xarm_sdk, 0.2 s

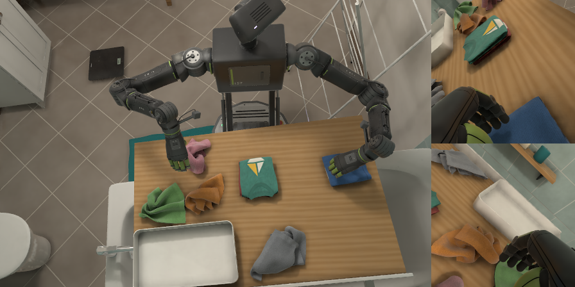R 423 -258 1025, 1 0 -100, 98 20 1, 60, tips 15 9 124, 21 84 125, 4 84 125, -13 85 122, -28 87 109. L 434 356 920, -2 10 -99, -18 98 10, 40, tips 15 -19 124, 21 -74 126, 4 -75 126, -12 -75 122, -28 -77 109. Base. Camera 861 1 2248, -37 -11 -92, -1 99 -11
right.set_servo_cartesian([422.7, -258.0, 1024.8, 179.6, 0.0, 101.5])
right.set_gripper_position(528)
right.move_thumb(15.1, 9.2, 124.4)
right.move_index(20.7, 83.7, 125.2)
right.move_middle(3.8, 84.1, 125.0)
right.move_ring(-12.8, 85.1, 121.6)
right.move_little(-27.6, 87.2, 109.1)
left.set_servo_cartesian([434.2, 356.2, 919.9, 174.2, -0.1, -169.7])
left.set_gripper_position(357)
left.move_thumb(14.6, -19.2, 124.3)
left.move_index(21.1, -74.4, 125.5)
left.move_middle(4.2, -74.5, 125.6)
left.move_ring(-12.2, -75.2, 121.8)
left.move_little(-27.9, -77.0, 109.4)
base.move(0.0, 0.0, 0.0)

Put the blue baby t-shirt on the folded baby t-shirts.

right.set_servo_cartesian([422.8, -258.1, 1024.8, 179.5, -0.1, 101.5])
right.set_gripper_position(531)
right.move_thumb(15.2, 9.0, 124.4)
right.move_index(20.6, 83.8, 125.2)
right.move_middle(3.8, 84.3, 125.0)
right.move_ring(-12.8, 85.2, 121.6)
right.move_little(-27.5, 87.2, 109.1)
left.set_servo_cartesian([437.1, 335.2, 915.8, 173.0, 0.1, -169.9])
left.set_gripper_position(356)
left.move_thumb(14.5, -18.9, 124.3)
left.move_index(21.0, -73.8, 125.6)
left.move_middle(4.3, -74.5, 125.7)
left.move_ring(-12.2, -74.6, 121.1)
left.move_little(-27.8, -76.8, 109.4)
base.move(0.0, -0.1, 0.0)
